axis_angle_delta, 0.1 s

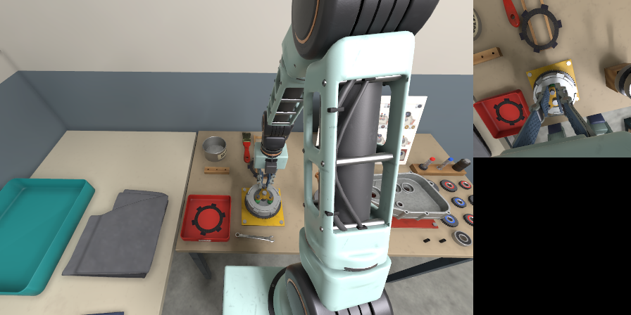R 398 43 121, 0 0 -100, -2 -100 0, 16. Base. Camera -3 136 753, 63 1 -77, 2 -100 0

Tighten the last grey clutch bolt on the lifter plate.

position: -0.1 0.4 0.0; rotation: 0.00 0.00 1.00 28.7
base: 0.0 0.0 0.0
